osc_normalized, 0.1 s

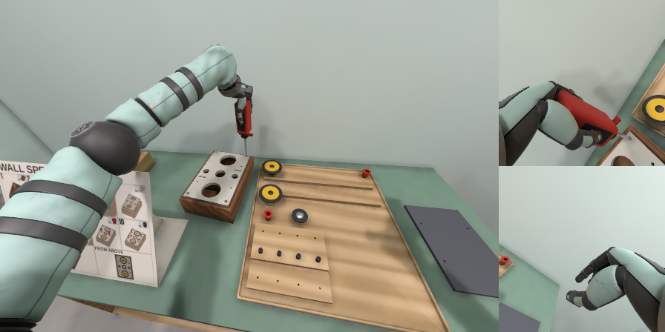R 519 -474 315, 34 -6 -94, 92 -18 34, 9, tips 13 24 104, 13 55 106, 5 37 62. L 739 118 252, 0 0 -100, -97 26 0, 36, tips 14 -14 104, 18 -63 105, 4 -62 104. Base. Head 9 29. Camera 205 12 522, 73 13 -67, 15 -99 -4

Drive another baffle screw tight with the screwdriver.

[0.000, 0.000, 0.000, 0.000, 0.000, 0.000, 0.77, 0.000, 0.000, 0.000, 0.000, 0.000, 0.000, 0.000, 0.000, 0.000, 0.006, 0.003, -0.003, 0.000, 0.000, 0.000, 0.48, 0.000, 0.000, 0.000, 0.000, 0.000, 0.000, 0.000, 0.000, 0.000, 0.000, 0.000, 0.000, 0.000, 0.000]
